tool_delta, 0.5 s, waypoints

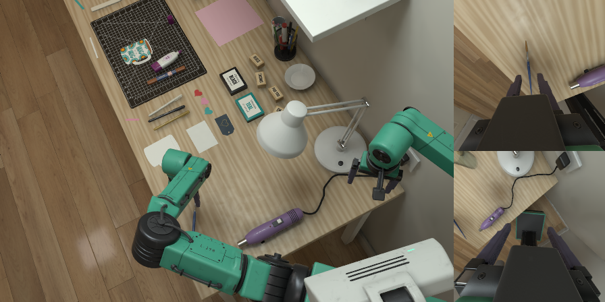R 247 1104 397, 0 100 0, 95 0 -31, 80. L -238 1322 433, 0 99 -16, 100 0 -4, 34. Camera 1423, -9 91 41, 100 10 0

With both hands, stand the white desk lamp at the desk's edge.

R500500500500500500500 L500498589501500500500
